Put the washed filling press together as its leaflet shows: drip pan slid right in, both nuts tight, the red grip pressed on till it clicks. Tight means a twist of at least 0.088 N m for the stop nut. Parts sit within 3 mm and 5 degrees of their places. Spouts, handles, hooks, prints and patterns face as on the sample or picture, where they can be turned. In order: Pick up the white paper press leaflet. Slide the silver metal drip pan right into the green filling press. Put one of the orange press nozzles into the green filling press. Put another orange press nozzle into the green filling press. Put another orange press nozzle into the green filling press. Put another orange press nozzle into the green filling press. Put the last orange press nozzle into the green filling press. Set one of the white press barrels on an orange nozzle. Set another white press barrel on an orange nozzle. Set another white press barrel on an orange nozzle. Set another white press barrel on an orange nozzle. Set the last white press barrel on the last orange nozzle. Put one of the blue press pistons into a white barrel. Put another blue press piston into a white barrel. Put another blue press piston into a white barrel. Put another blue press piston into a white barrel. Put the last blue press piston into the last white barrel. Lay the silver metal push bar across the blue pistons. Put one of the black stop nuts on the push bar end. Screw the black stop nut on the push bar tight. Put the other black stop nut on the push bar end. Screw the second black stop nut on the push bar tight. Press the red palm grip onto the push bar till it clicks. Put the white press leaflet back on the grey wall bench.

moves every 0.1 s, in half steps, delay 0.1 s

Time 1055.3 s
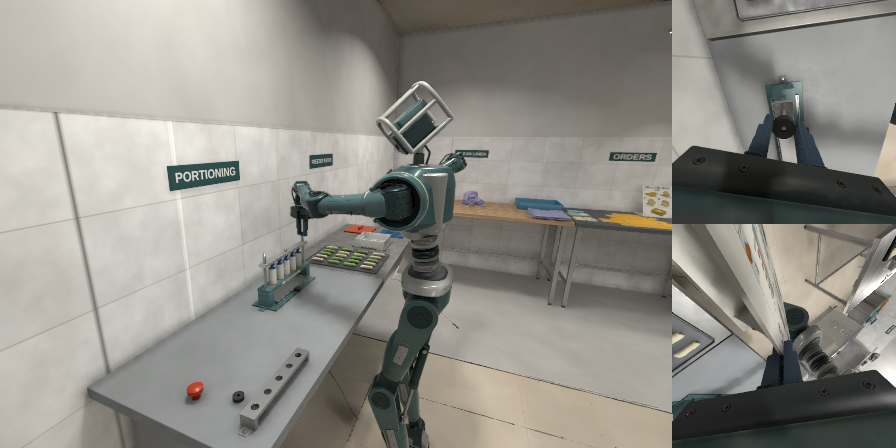C515 R593598636512568428580450466003e643523642 L459604603500600500558500419029e483555532

L500500500500612498500e498490500
L500500500498612498500
L500500500498610500500
L500500500500610500500
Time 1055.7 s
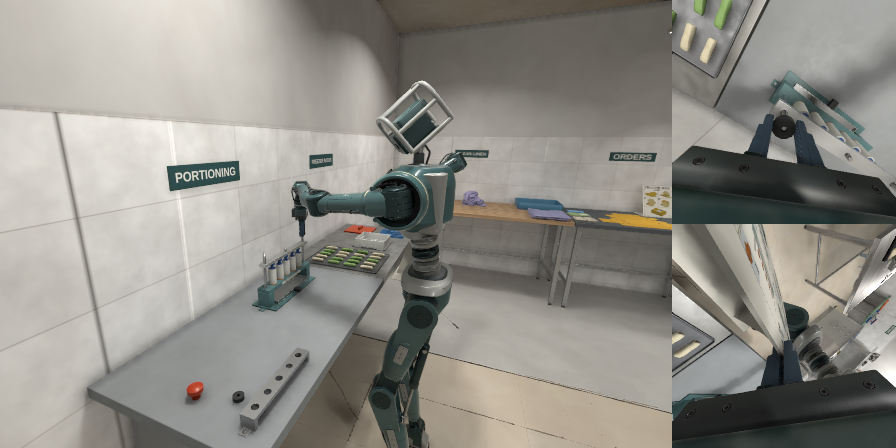C515 R593598636512568428580450466003e643523643 L459604603500600500479500402029e482553532

L500500500498612500500
L500500500498612500500
L500500500498610498500e500488502
L500498500498610500500
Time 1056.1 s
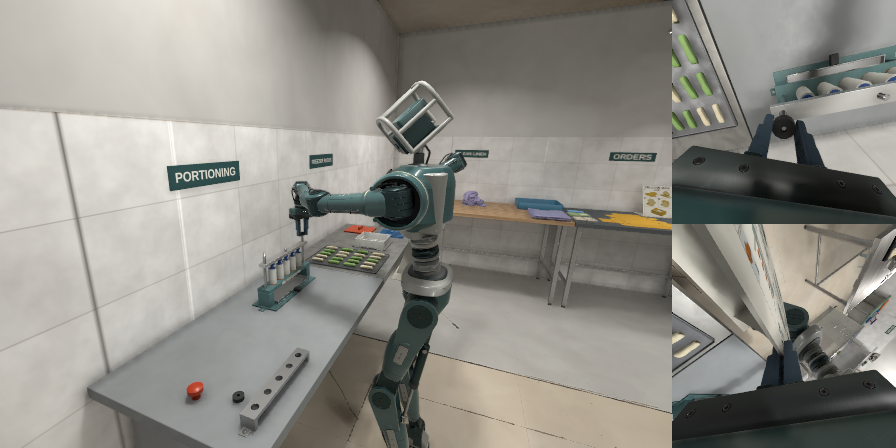C515 R593598636512568428580450466003e643523642 L459604603500600500414500449029e482552532

L500498500500612500500
L500498500500612498500
L500498500500612500500
L500498500500610500500
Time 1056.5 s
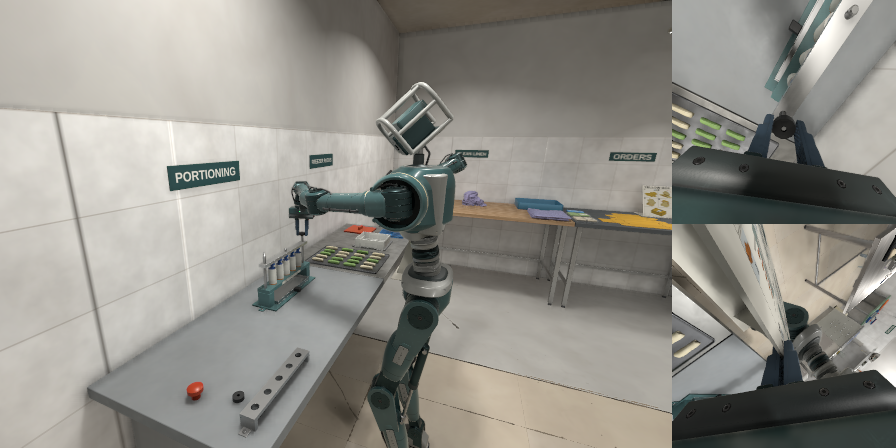C515 R593598636512568428580450466003e644524642 L459605603500600500404500529029e482552532

L500498500498610498500e502488504
L500498500498612498500
L500498500500612498500
L500498500500610498500
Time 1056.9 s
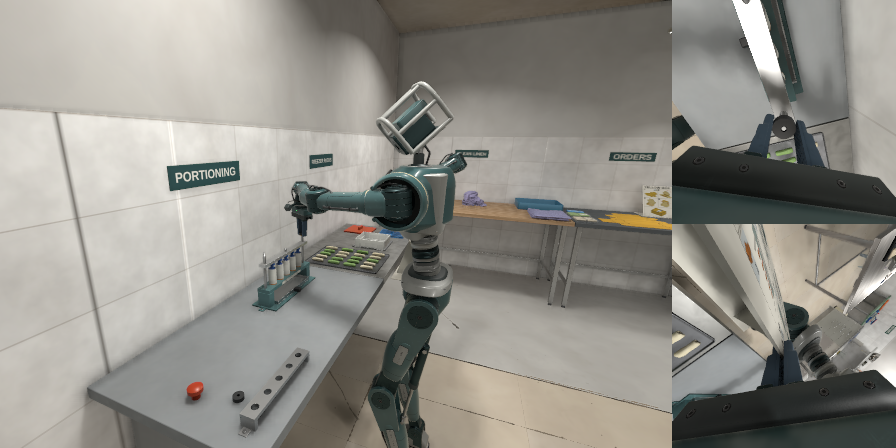C515 R593598636512568428580450466003e643523642 L459605603500600500457500590029e482551532

L500498500500610500500
L500498500500612500500
L500498500498612500500e502492502
L500498500498612500500
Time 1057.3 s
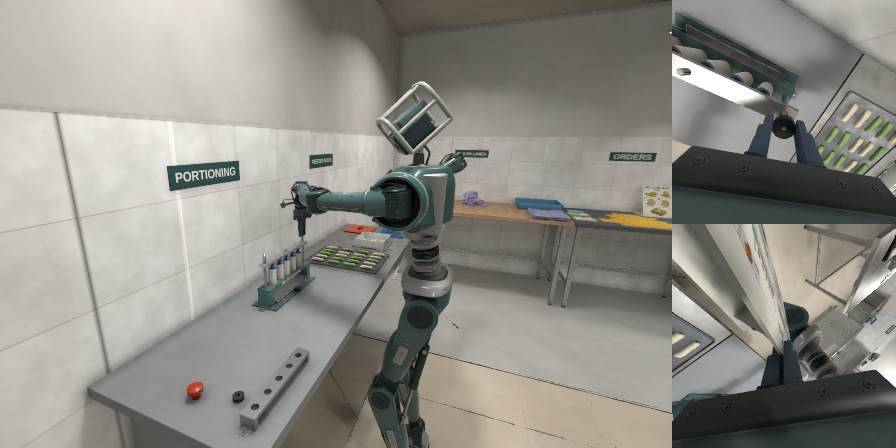C515 R593598636512568428580450466003e643523642 L459605603500600500527500596029e482551532

L500498500498612500500
L500498500500604500500
L500498500500564500500
L500498500500524500500
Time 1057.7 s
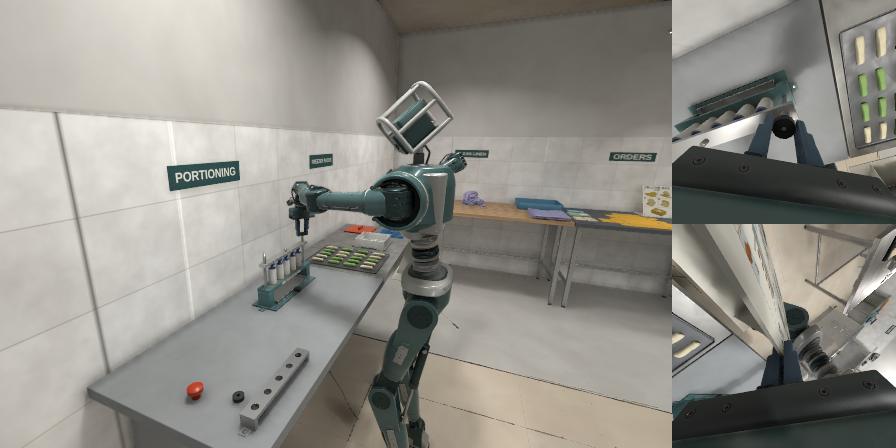C515 R593598636512568428580450466003e643523642 L459605603500600500586500550029e482550532

hold
hold
L500500500500498500510
L500500500500492500508
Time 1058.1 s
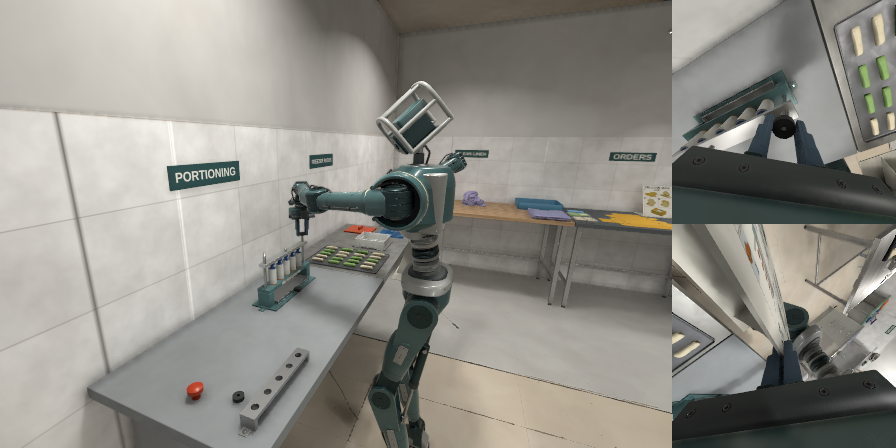C515 R593598636512568428580450466003e643523642 L459605603500600500588500547035e482550532

L500502500500454500500e500496502
L500502498500412500500
L500500500500392500500
L500502500500390500500
